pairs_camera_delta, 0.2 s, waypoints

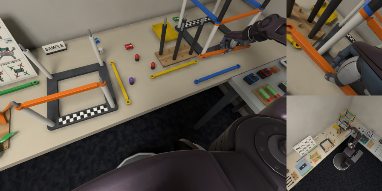R 382 -216 668, 1 49 87, -42 -79 45, 9, tips 14 27 104, 17 50 105, 3 48 105, -11 47 102, -23 46 92. Base. Head -23 60. Camera 1327, 0 -49 -87

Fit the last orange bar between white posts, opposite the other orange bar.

position x=+0 y=-22 z=-56 rotation rx=+0.0 ry=-0.7 rz=-0.2 grip=-9 thumb thumb_x=+0 thumb_y=+13 thumb_z=-4 index index_x=+0 index_y=-8 index_z=-3 middle middle_x=+0 middle_y=-4 middle_z=-1 ring ring_x=+0 ring_y=-3 ring_z=+0 little little_x=+0 little_y=+0 little_z=+0 | base forward=+0 left=+0 turn_left=+0.0
